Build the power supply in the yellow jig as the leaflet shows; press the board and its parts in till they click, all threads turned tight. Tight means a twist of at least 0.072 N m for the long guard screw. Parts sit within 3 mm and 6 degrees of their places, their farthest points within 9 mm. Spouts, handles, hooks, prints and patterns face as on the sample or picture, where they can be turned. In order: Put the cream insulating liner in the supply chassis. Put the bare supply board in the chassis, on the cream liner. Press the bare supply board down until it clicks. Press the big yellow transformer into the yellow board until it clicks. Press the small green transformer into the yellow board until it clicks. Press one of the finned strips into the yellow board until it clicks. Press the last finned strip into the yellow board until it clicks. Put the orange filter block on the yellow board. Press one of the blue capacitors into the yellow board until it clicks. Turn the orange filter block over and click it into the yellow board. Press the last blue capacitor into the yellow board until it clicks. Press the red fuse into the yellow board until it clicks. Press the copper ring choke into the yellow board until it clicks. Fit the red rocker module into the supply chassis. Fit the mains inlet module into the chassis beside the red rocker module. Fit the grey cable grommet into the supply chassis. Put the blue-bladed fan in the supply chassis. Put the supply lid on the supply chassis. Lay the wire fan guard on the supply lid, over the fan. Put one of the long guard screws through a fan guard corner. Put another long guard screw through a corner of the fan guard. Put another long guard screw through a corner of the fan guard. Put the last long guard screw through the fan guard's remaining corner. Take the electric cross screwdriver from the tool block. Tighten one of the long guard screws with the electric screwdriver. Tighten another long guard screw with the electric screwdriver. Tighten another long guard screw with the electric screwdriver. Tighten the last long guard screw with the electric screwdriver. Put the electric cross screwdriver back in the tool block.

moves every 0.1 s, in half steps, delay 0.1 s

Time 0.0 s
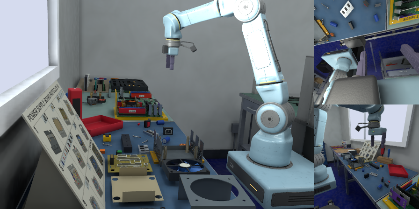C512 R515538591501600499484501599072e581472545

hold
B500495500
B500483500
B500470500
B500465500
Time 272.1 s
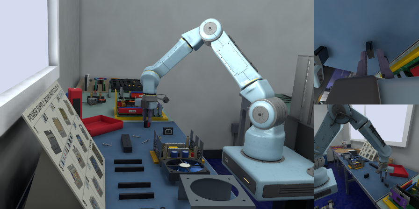C512 R494600590501600499426501568022e555495585

hold
hold
R500500500500500500478
hold
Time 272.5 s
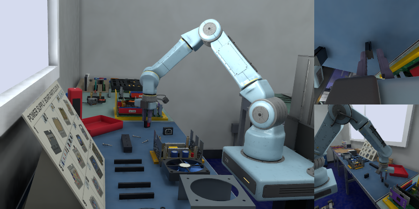C512 R494600591501600500426501568022e555495585

hold
hold
hold
hold
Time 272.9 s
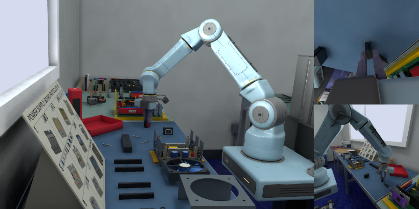C512 R494600591501600500426501568013e555495585

hold
hold
R507482483500496500500
R518466464500490500500
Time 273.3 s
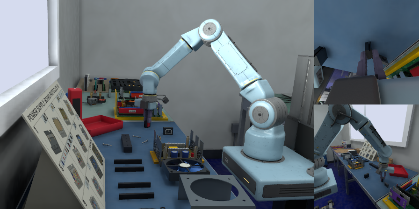C512 R494599591501600499426501567012e555495585

R529464446500484500500
R537472431498480501500
R543474419498478501500
R548472410500476500500
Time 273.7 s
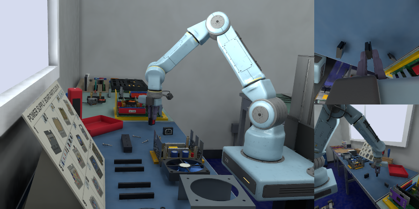C512 R500592578501600499418501558012e560488579

R549472408500474500500
R549472405500472500500e536466456
R549474405500472500500
R549474405500474500500
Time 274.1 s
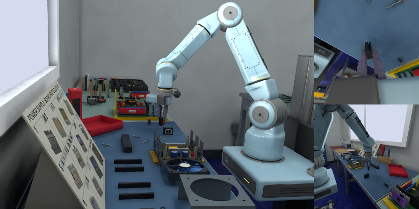C512 R510586557500600500409500540012e568480568

R549472408499474498500
R550472407499474498500
R549474408500474500500
R549474403498474501500
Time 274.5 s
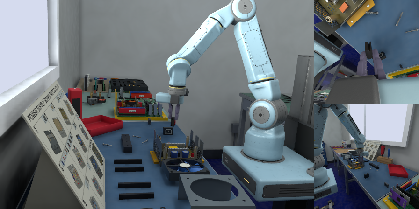C512 R521580537500600500402500522012e576473557

R548476406498474501500
R549478408499474498500
R546484416499476498500
R539490425500480500500
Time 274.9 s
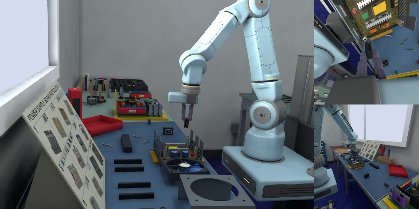C512 R531575517500600500400500502012e584469545

R527496445500484500500e504498489
R518500464500490500500
R515504471497492499500
R517504465498490501500
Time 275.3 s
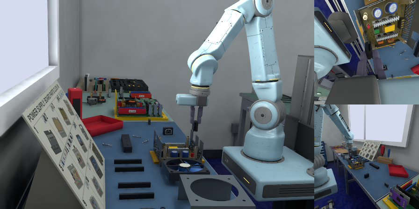C512 R536575506500600500400500491012e586469541

R518510464500490500500
R517516467500490500500
R510512480
hold
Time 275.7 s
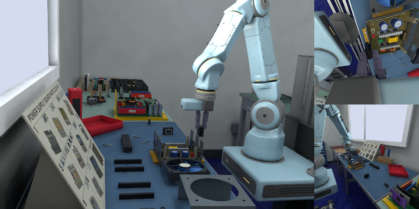C512 R540577499500600500401500484012e582469540

hold
hold
hold
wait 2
R500508500
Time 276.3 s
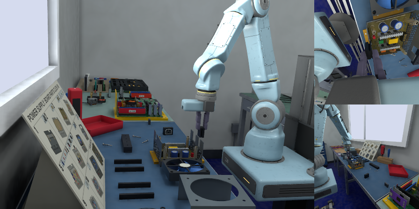C512 R540577498500600500401500484012e582469540

R499514498
R497516499
R500514500
R500514500
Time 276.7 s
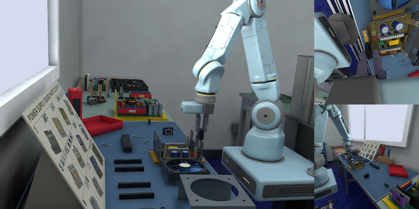C512 R540579498500600500401500484012e579470541

R500520500
R500530500
R500534500
R500530500
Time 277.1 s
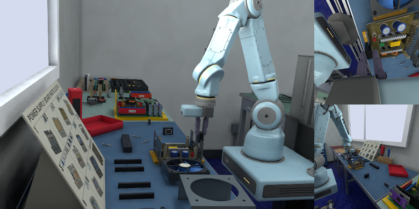C512 R540582498500600500401500484012e575471541

R500528500
R502526499
R500524500
R500520500
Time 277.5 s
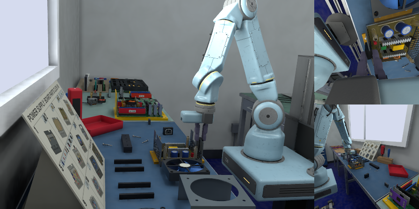C512 R540587498500600500401499484013e571473540

hold
hold
R502512499
R502504499500500500510
R502502499500500500506
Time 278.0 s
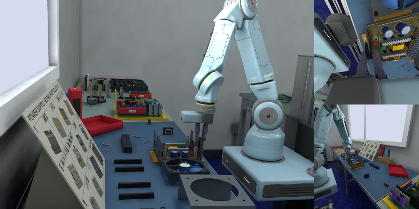C512 R540587498499600500401499484012e571473540

hold
hold
hold
hold
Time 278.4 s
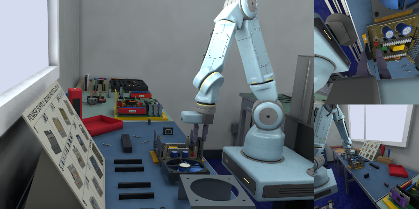C512 R540587498499600500401499484019e571473540

R503500501
R504496503
R500476504500502500500
R496456511500506500503
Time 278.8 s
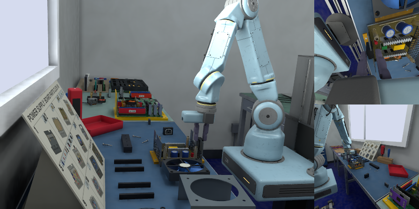C512 R541586499499600500401499485019e572472540

R493458526500516500500
R484472541500526500500
R479486553499532498500
R477494558499534498500
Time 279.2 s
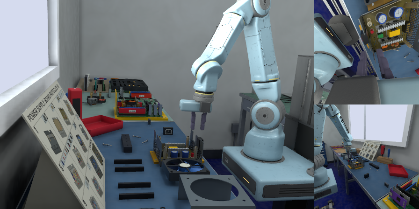C512 R539579504499600500400499496022e583469541

R476496561500536500500
R478496560500536500500
R478496560500536500500
R476498561500538500500
